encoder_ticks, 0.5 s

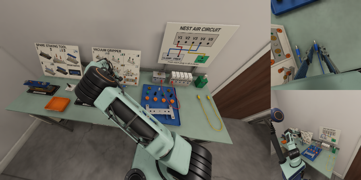R joints -78 62 -43 74 28 68 120, 394 417 24, 2 -27 -96, -99 -12 1, 25. Torso joints 380. Base. Camera -9 158 649, 58 18 -79, 30 -95 0
1162,2751,1561,2888,2363,2824,3408,25,380,0,0,2048

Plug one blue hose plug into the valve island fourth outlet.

1165,2754,1563,2884,2365,2826,3407,19,380,0,0,2048
